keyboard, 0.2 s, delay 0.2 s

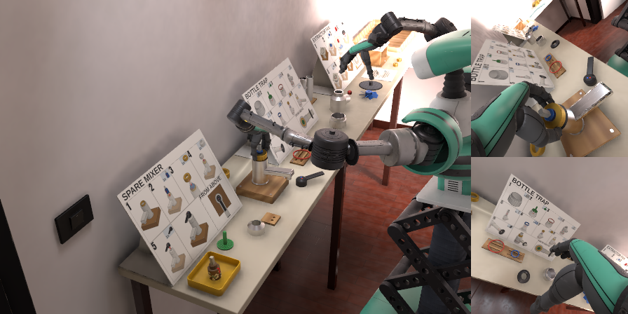R 411 747 1821, 0 100 0, -78 0 62, 96, tips 15 -12 123, 21 106 124, 4 106 125, -13 107 122, -28 104 102. L 49 927 1579, -2 100 0, -53 -1 -85, 42, tips 16 -18 125, 24 -75 126, 7 -74 126, -10 -43 56, -22 -42 51. Camera 1071, -2 51 86, 100 3 0

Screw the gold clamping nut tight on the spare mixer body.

L> a1 s1 q21 z5 thumb 0 2 0 index 0 -2 0 middle 0 -2 0
